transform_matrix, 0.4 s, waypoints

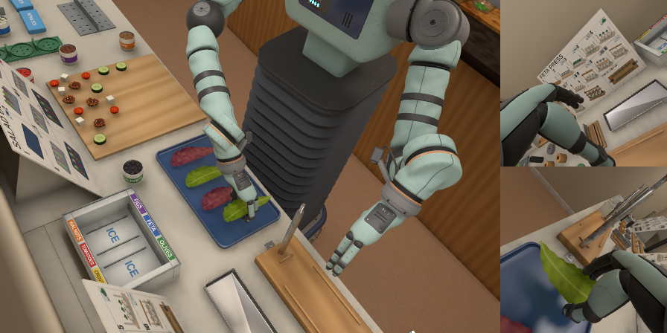R 458 144 66, -1 0 -100, 17 98 -1, 39, tips 13 12 104, 18 63 105, 4 64 105. L 506 404 285, 0 0 -100, -100 0 0, 81, tips 13 10 103, 18 -89 104, 3 -90 105. Base. Camera 963 446 908, -55 -34 -76, -68 71 17
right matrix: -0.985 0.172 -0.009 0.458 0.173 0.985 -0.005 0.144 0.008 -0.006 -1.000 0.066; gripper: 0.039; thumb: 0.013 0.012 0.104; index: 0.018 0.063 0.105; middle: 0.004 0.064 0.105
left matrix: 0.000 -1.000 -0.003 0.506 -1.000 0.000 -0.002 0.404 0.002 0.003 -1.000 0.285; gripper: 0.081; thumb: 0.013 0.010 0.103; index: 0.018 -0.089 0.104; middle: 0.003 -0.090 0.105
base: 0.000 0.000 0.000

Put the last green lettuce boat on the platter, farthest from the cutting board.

right matrix: -0.984 0.178 -0.001 0.458 0.178 0.984 -0.001 0.144 0.001 -0.001 -1.000 0.063; gripper: 0.025; thumb: 0.013 0.016 0.104; index: 0.018 0.060 0.105; middle: 0.004 0.063 0.105
left matrix: 0.000 -1.000 -0.002 0.506 -1.000 0.000 0.000 0.403 0.000 0.002 -1.000 0.285
base: 0.001 0.001 0.000
